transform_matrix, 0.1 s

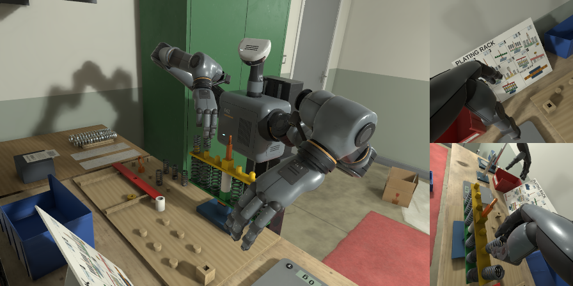R 387 143 1181, -1 2 -100, 50 87 1, 18, tips 17 26 123, 25 60 125, 6 61 124, -14 43 56. L 560 532 1174, 0 -26 -97, -100 1 0, 96, tips 17 13 122, 29 -106 123, 6 -107 125, -18 -107 121. Camera 898 807 1486, -59 -72 -38, -79 61 6
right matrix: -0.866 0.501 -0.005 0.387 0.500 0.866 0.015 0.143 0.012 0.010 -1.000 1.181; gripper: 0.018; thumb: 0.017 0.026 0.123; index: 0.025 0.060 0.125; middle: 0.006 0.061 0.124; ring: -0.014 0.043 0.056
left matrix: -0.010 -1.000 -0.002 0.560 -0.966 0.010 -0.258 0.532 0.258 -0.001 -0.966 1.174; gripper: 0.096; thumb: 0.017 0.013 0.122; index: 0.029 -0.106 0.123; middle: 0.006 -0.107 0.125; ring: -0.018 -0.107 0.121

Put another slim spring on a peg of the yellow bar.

right matrix: -0.866 0.500 -0.006 0.386 0.500 0.866 0.014 0.144 0.013 0.009 -1.000 1.169; gripper: 0.003; thumb: 0.019 0.042 0.119; index: 0.024 0.051 0.122; middle: 0.006 0.055 0.122; ring: -0.013 0.043 0.056
left matrix: -0.010 -1.000 -0.002 0.560 -0.966 0.010 -0.258 0.532 0.258 -0.001 -0.966 1.173
